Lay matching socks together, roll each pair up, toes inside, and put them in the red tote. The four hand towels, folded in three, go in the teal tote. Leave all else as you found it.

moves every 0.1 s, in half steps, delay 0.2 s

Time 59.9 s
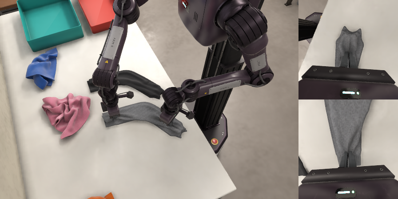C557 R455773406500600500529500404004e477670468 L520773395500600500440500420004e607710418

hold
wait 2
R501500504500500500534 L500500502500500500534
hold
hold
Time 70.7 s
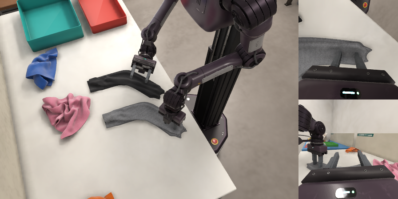C557 R485739434479483404405480524060e538695543 L521774393500600500579500438041e596695430

L502504500
L502504500500500500496
hold
L502502498500500500497
hold
L504504501500500500497
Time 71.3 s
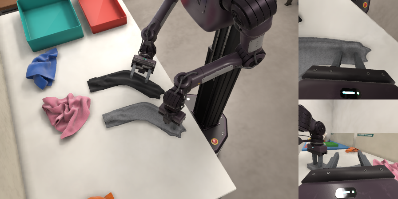C557 R485739434479483404405480524060e538695543 L521774393500600499579500438037e596695430

hold
L504504501500500500497
hold
L504504501500500500497
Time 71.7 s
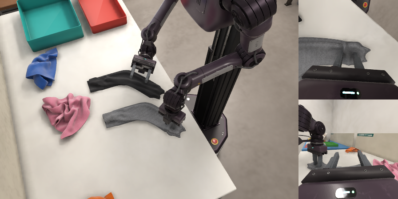C557 R485739434479483404405480524060e538695543 L521774393500600499579500438031e596695430

hold
L502504500500502500497
hold
L504506501500500500497
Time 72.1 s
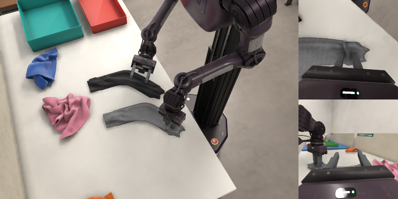C557 R485739434479483404405480524060e538695543 L521774393500600499579500438026e596695431

hold
L504504501500500500497
hold
L504504501500500500497
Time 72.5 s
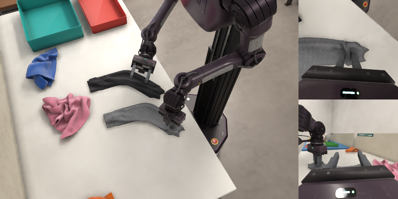C557 R485739434479483404405480524060e538695543 L521774393500600499578500438021e596695431

hold
L504504501502500498497
hold
L502504502500500500497
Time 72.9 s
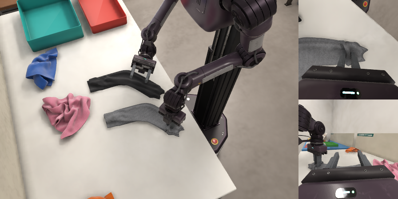C557 R485739434479483404405480524060e538695543 L521774393499600499578500438016e596695431

hold
L504504501500500500497
hold
L504502501
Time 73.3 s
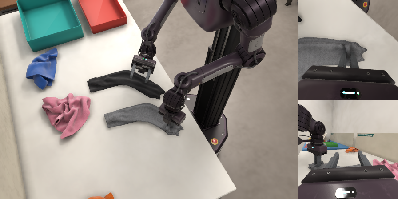C557 R485739434479483404405480524060e538695543 L521774393500600499578500438011e596695431

L504502501500500500497
L504504501
hold
hold
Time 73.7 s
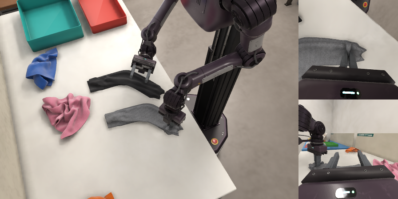C557 R485739434479483404405480524060e538695543 L521774393500600499578500438006e596695431

L500494502
L497484505500498500500
L492474508500496500500
L490464510502496500500
L488458510502496500500
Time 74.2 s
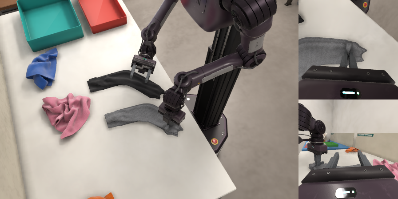C557 R485739434479483404405480524060e538695543 L520772394500600499578500438005e597695429

L488458510500496500500
L488460510500496498500
L488462510502496498500
L490468508502496500500
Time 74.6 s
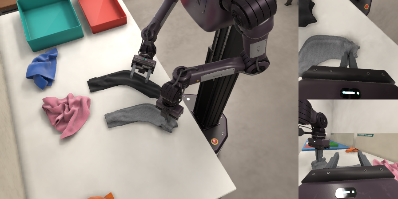C557 R485738434479483404405480524060e538695543 L517764396500600499580500440005e599696420

L494478507
L497488503500498500500
L502496502
hold
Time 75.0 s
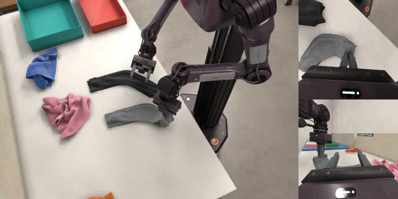C557 R485739434479483404405480524060e538695543 L515757397500600500582500443005e599697411

hold
hold
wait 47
L492490500500498500500
L482478500500494500500
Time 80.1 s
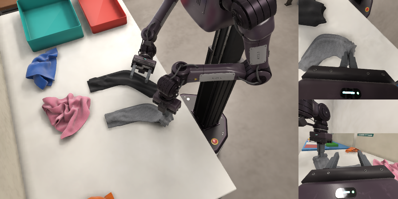C557 R485739434479483404405480524060e538695543 L515757398500600500582500443005e599697410

L471468500500490500500
L463462502500488500500
L458460503500486500500
L456460505500486500500
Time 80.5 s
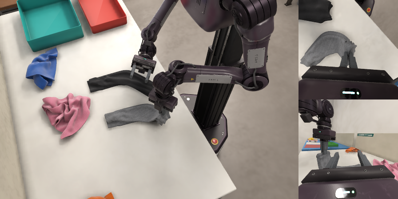C557 R485739434479483404405480524060e538695543 L509752398500600500585500448005e595698404

L455462509500488500500
L457464509500488500500
L457466509502486500500
L455466511502486502500
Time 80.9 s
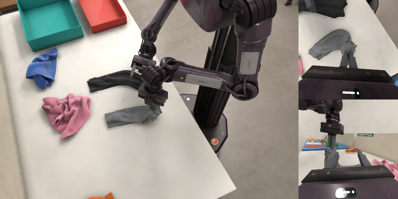C557 R485739434479483404405480524060e538695543 L499743399501600500590499456005e585698395

L454466513500486502500
L454468514500484500500
L453470516500482500500
L455472517500482500500
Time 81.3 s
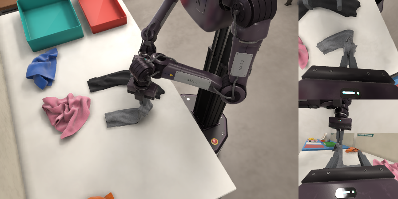C557 R485739434479483404405480524060e538695543 L489736401500600500594500466005e573698391

L464478515500486500500
L475484511500490502500
L489492506
hold
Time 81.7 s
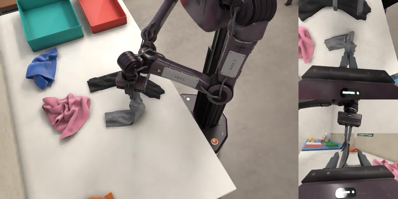C557 R485739434479483404405480524060e538695544 L480731404501600500598499478005e562697390

L502498500
hold
hold
hold
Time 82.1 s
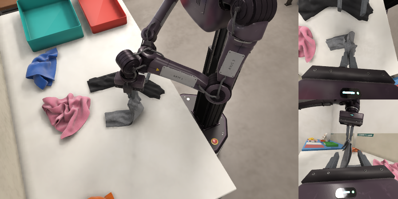C557 R485738434479483404405480524060e538695544 L478730405500600500598500479005e560697391

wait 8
R500498482499500496512
R496498460498498491500
R494496441497496487500e498520444
R493496431496496483500e503520429
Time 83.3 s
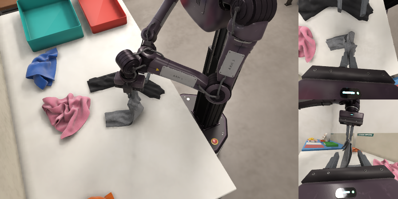C557 R485739433479483404405481524060e538695542 L478730405500600500598500479005e560697391

R491494430497498487500e498516432
R491492437500500492500
R489492446499500496500
R488492450
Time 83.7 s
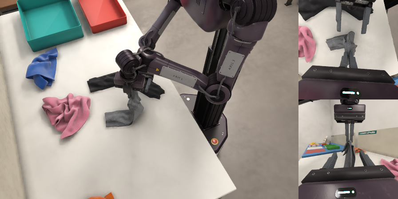C557 R483738418480482404403492522072e538699529 L478730404500600500598500479005e560697391

R487490454
R488490461
R492492472
R496492483
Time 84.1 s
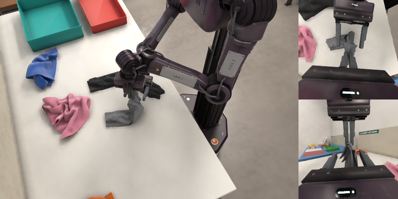C557 R479736406479482404403494522072e534701519 L478730404500600500598500479005e560697391

R497494493
hold
hold
hold
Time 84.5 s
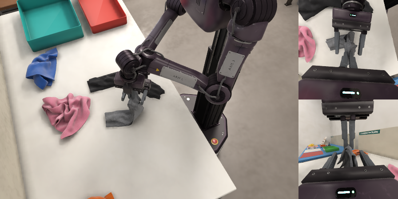C557 R478735402479482404403494522072e533701517 L478730404500600500598500479005e560697391

hold
hold
R502500502
hold
hold
R502498502
hold
R502498502500500500497
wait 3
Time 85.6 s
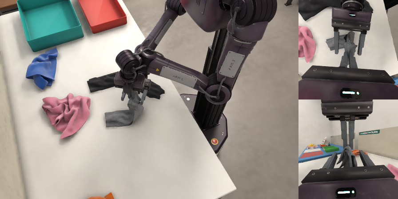C557 R478735402479482404403494522072e533701517 L478730404500600500598500479005e560697391

R502500500500500500497
R502500500500500500497
R502498500500500502497
R502498500500500502497
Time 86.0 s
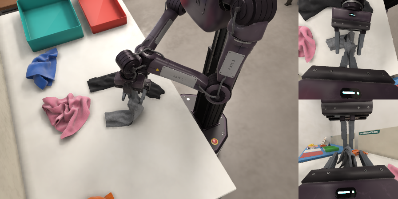C557 R478735402479482404403494522067e533701517 L478730404500600500598500479005e560697391

R502498502500500500497
R502498502500500500497
R502500500500500500497
R502500500500500500497
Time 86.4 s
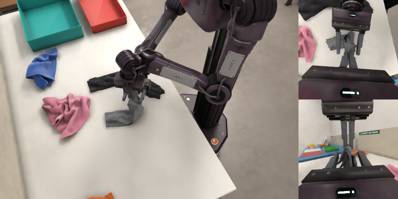C557 R478735402479482404403493522061e533701517 L478730404500600500598500479005e560697391

R502498500500500500497
R502498502500500500497
R502498502500500500497
R502498502500500500497
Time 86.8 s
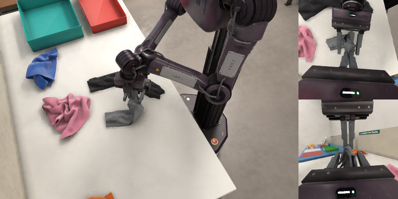C557 R478735402479482404403493522054e533701517 L478730404500600500598500479005e560697391

R502498500500500500497
R502498500500500500497
R502498500500500500497
R502500500500500500497
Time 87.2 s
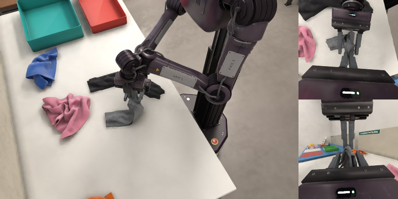C557 R478735402479482404403494522049e533701517 L478730404500600500598500479005e560697391

R502500502500500500497
R502498502500500500497
R502498502500500500497
R502498500500500500497
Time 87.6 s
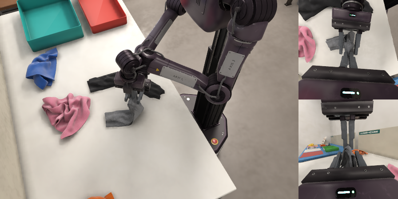C557 R478735402479483404403494522043e533701517 L478730404500600500598500479005e560697391

R502498500500500500497
R502498500500500502497
R502498500500500502497
R502498502500500500497
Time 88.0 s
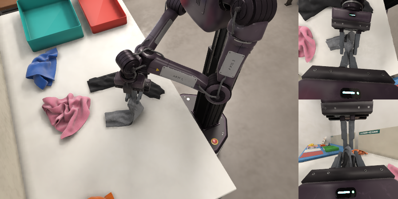C557 R478735402479483404403494522037e533701517 L478730404500600500598500479005e560697391

R502500502500500500497
R502500500500500500497
R502498500500500500497
R502498500500500500497
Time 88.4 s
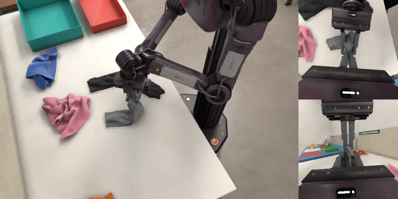C557 R478735402479483404403493522031e533701517 L478730404500600500598500479005e560697391

R502498502500500500497
R502498502500500500497
R502500502500500500497
R502500500500500500497
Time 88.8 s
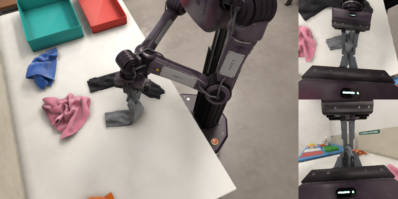C557 R478735402479483404403493522025e533701517 L478730404500600500598500479005e560697391

R502498500500500500497
R502498500500500500497
R502498500500500500497
R502498500500500500497
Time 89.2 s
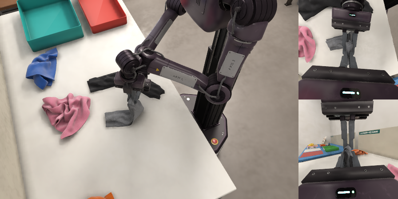C557 R478735402479483404403493522019e533701517 L478730404500600500598500479005e560697391

R502498502500500500497
hold
R504498501500500502497
hold
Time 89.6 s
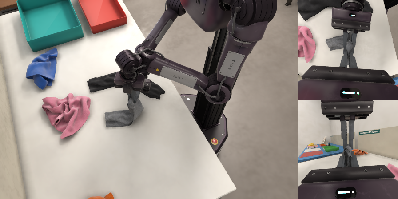C557 R478735402479483404403494522013e534701517 L478730404500600500598500479005e560697391

R502498500500500500497
hold
hold
hold
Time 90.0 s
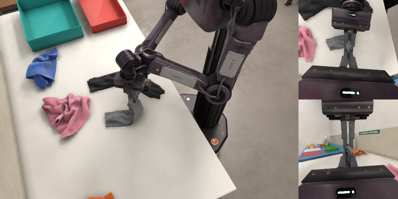C557 R478735402479483404403493522009e534701517 L478730404500600500598500479005e560697390

R502498500498500500497
R502498500498500500506
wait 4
L502500502500500500525
hold
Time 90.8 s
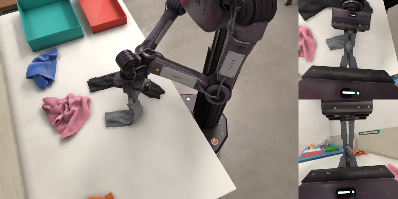C557 R478735402479482404403494522008e533701517 L478730404500600500598500479005e560697390

hold
hold
hold
hold
hold
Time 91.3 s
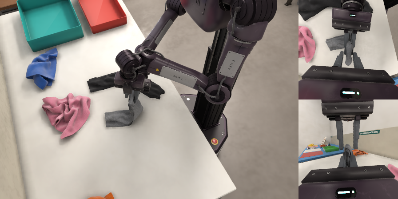C557 R478735402479482404403494522008e533701517 L478730405500600500598500479030e560697391

hold
L500484492494498501500
L498472481489500504500
L497472469487502503500
L501482457487502503500
L504490446491504502500
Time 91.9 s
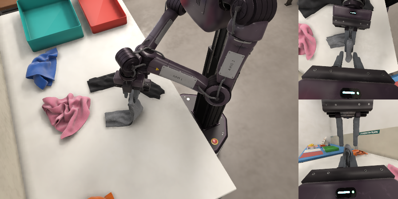C557 R478735402479482404403494522008e533701517 L478727402499600495598500479030e559696387

L509494439496506501500
L515496432
L519498422498504500500
L524500411498506500500
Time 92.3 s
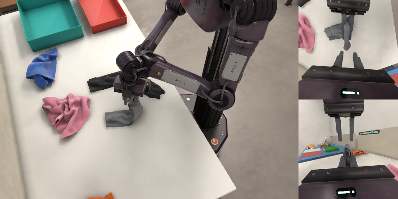C557 R478735402479482404403494522008e533701517 L479725391497599489597500476030e561694382

L524498407498506502500
L524498419496504501500
L519498441
L511498470498502500500
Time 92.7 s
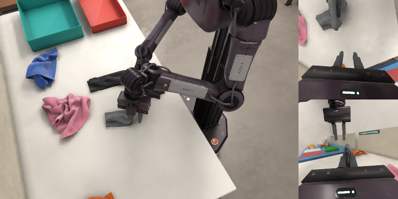C557 R478735402479482404403494522008e533701517 L483725372496599488596500472030e568695382

L504498493
hold
hold
L502498502
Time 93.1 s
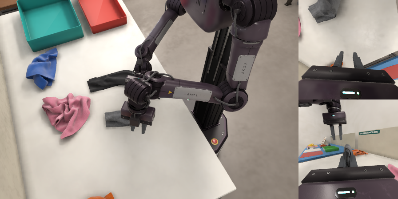C557 R478735402479482404403494522008e533701517 L486725363496599487596500471030e570695382

hold
L501498504
hold
hold
hold
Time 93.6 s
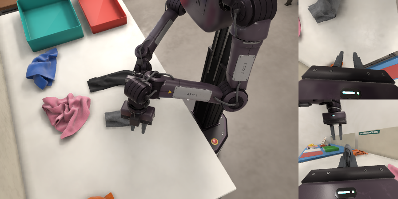C557 R478735402479482404403494522008e533701517 L486725363496599487596500471030e570695382

R502498502502500509500
R500494502504502517500
R497492503505504524500
R497492503508504530500
R498490502507504532500
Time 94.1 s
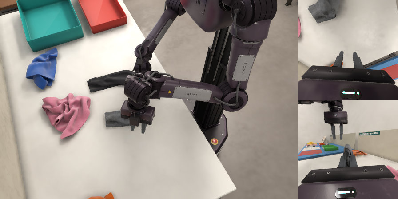C557 R478734402480483404404487523008e533701518 L486725363496599487596500471030e570695382

R498490502507504534500
R498490502509504535500
R498490502509504535500
R498490502507504534500
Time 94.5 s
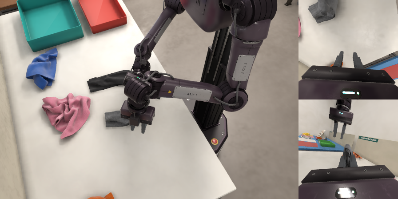C557 R477733402481483403412460524008e531701521 L486725363496599487596500471030e570695382

R498490502507506534500
R498490502507506534500
R498490502507504534500
R498488502507504534500
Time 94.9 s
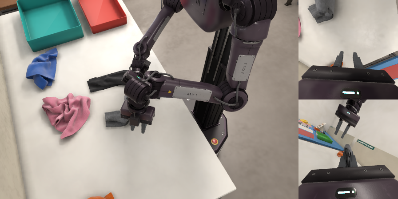C557 R476731402482484403424440525008e529701522 L486725363496599487596500471030e570695382

R498490502507504534500
R498490502507504534500
R496490501507506534500
R498490500507506534500
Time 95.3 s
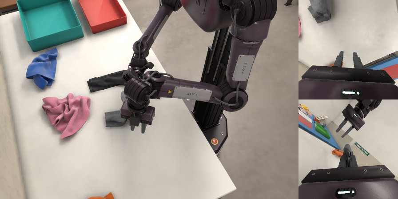C557 R476729402483484403444421523008e527700524 L486725363496599487596500471030e570695382

R498490502507504534500
R498490502507504534500
R498490502507504534500
R498490502507504534500
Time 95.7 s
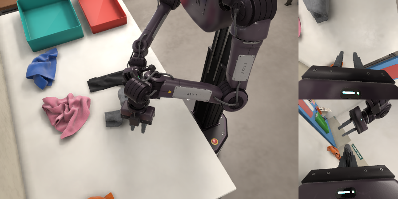C557 R474727401483484403467408521008e524700526 L486725363496599487596500471030e570695382

R498490502507504534500
R498490502504504536500
R500490502504504536500
R498490502507506534500
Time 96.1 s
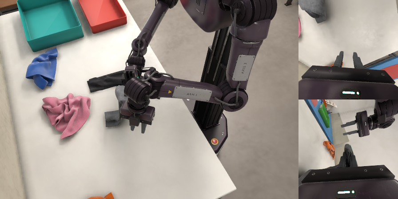C557 R474725401484485402493402516008e522699528 L486725363496599487596500471030e570695382

R498490502507504534500
R498490502507504534500
R498490502507504534500
R498490502505504534500
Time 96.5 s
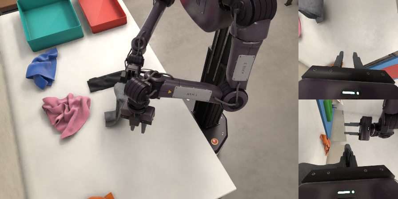C557 R473723401485485402520403512008e519698530 L486725363496599487596500471030e570695382

R496490501505504534500
R498490502506504536500
R498490502506504536500
R498490502505504534500
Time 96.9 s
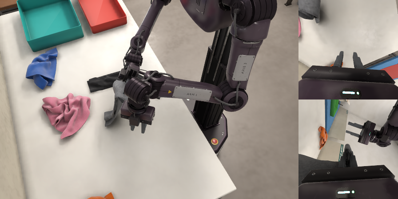C557 R472721401486485402545411507008e515698532 L486725364496599487596500471030e570695382

R498490502505504534500
R498490502505504534500
R498490500505504534500
R498490500504504536500
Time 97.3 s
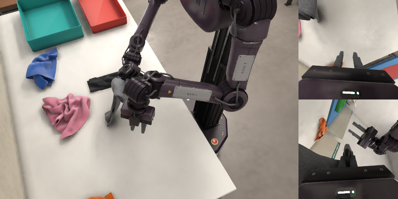C557 R471719401487486402570428501008e511696533 L486725364496599487596500471030e570695382

R498490502504504536500e476492505
R498490502505504534500
R498490502505504534500
R500492502504504528500
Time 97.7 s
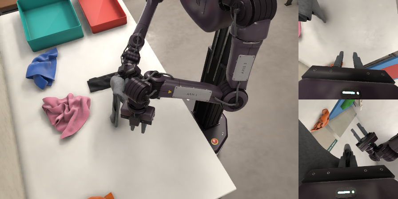C557 R470718401488486402584446497008e508695534 L486725363496599487596500471030e570695382

R500494502504502519500
R502496502502500511500
hold
R502498500
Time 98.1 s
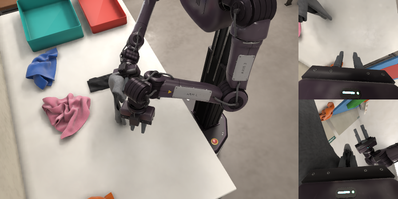C557 R469716401488486402594466494008e505694535 L486725364496599487596500471030e570695382

hold
hold
hold
hold
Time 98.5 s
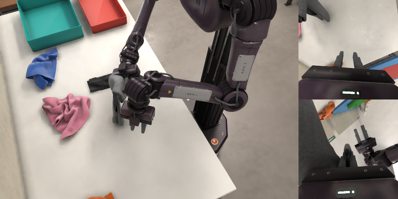C557 R469716401489486402594466494008e505694535 L486725364496599487596500471030e570695382

hold
hold
hold
hold
